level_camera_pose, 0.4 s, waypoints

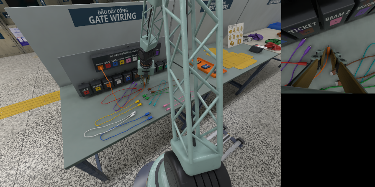R 37 603 750, 0 95 30, 100 0 1, 20. Base. Head -29 44. Camera 631, 0 70 71, 100 0 0
R509651437500595530600500501020 B500500500 E500500

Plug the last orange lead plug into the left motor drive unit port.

R509651437500596530600500501000
